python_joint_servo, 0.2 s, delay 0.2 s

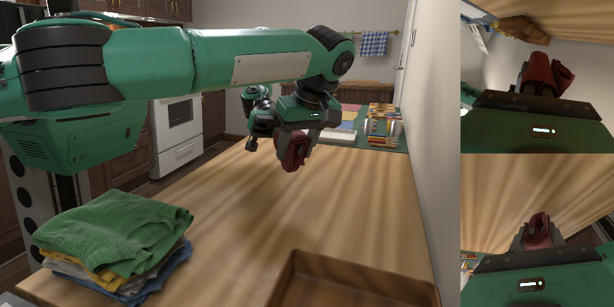R joints 100 14 -94 71 -58 87 -76, 624 32 150, -27 28 -92, -73 -68 1, 48. L joints 111 41 -122 120 -5 -27 -63, 622 32 160, 66 -70 -28, 69 71 -13, 10. Torso joints 502. Base. Camera 773 -576 352, -41 85 -32, 90 43 -1
right.servo_j([1.748, 0.243, -1.637, 1.244, -1.021, 1.511, -1.331])
right.gripper.move(0.048)
left.servo_j([1.930, 0.714, -2.121, 2.100, -0.080, -0.467, -1.108])
left.gripper.move(0.010)
torso.move(0.502)
base.move(0.000, 0.000, 0.000)

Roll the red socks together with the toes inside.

right.servo_j([1.748, 0.248, -1.638, 1.247, -1.028, 1.504, -1.330])
right.gripper.move(0.045)
left.servo_j([1.964, 0.720, -2.157, 2.122, -0.118, -0.474, -1.171])
left.gripper.move(0.013)
